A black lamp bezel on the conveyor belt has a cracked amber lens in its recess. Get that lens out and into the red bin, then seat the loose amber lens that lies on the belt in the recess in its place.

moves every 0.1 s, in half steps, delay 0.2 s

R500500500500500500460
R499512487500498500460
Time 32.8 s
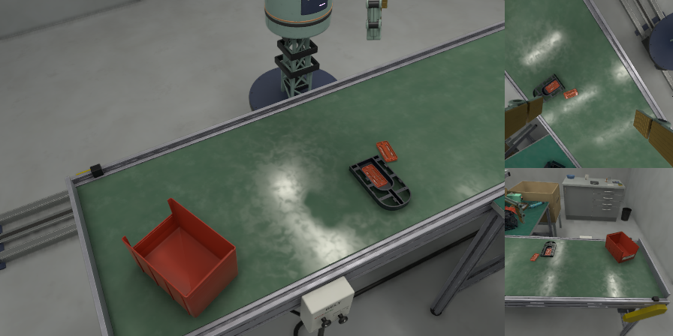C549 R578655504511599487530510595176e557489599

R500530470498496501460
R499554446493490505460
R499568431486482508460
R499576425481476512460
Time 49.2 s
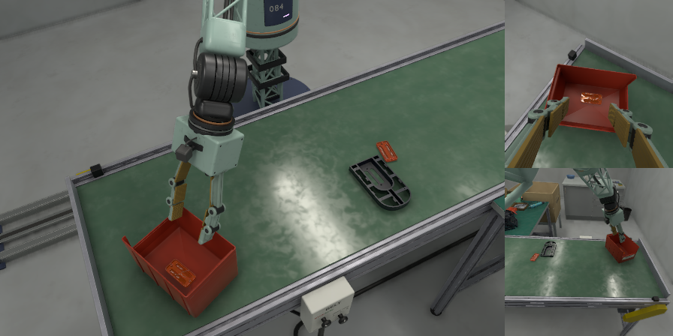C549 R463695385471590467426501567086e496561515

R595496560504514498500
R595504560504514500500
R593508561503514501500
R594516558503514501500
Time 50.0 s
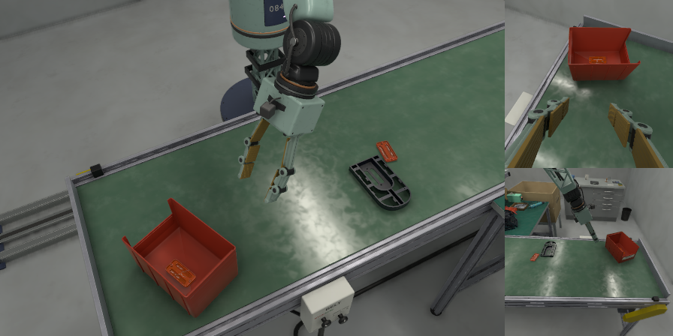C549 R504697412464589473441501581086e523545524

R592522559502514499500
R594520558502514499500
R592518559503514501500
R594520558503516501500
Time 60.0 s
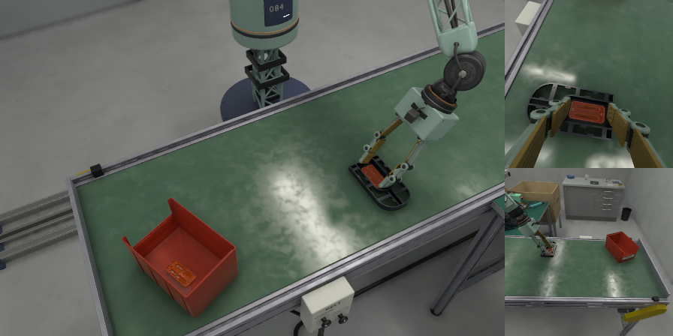C549 R579729443452587487457490590081e580571528

R530410514
R535414516
R530434515503502501500
R524454511
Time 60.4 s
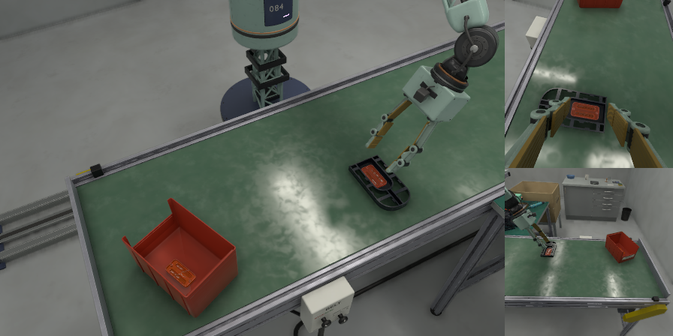C549 R583712445453587486457491590081e580559535

R513480505
hold
hold
hold
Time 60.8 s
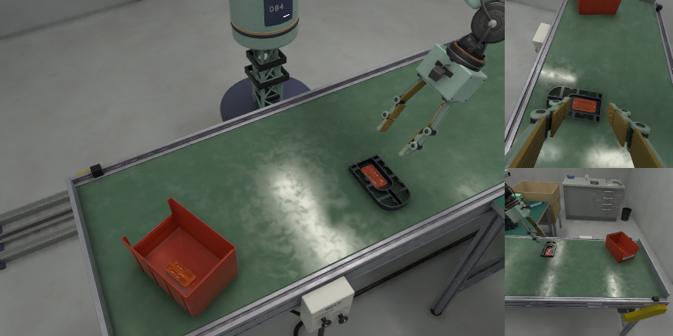C549 R588703447452587487457490590081e581556537

hold
hold
hold
hold
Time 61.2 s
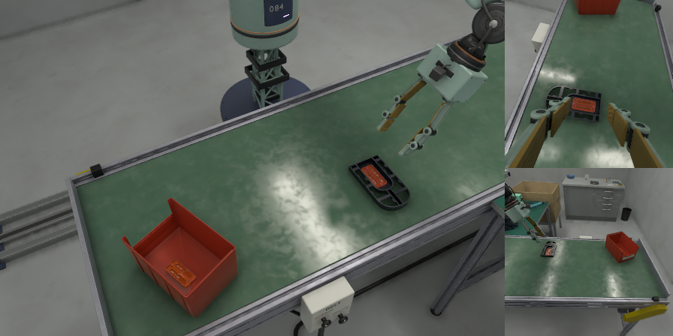C549 R587704447452587487457490590081e581556537

hold
hold
hold
hold
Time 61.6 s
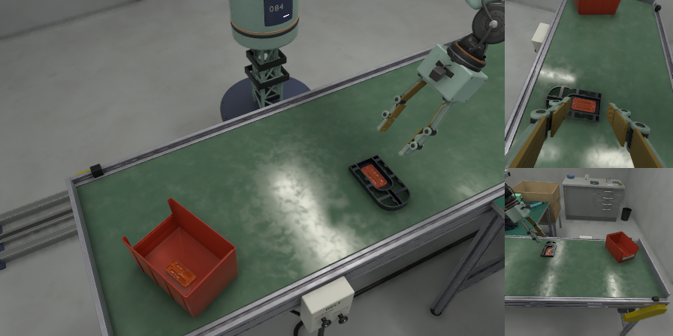C549 R587704447452587487458490590081e581556537

hold
hold
hold
hold
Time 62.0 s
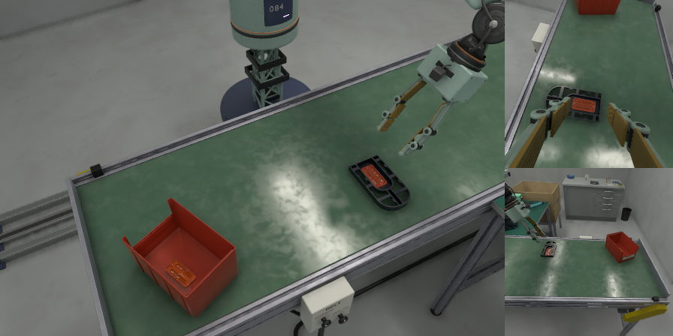C549 R587704447452587487458490590081e581556537

done
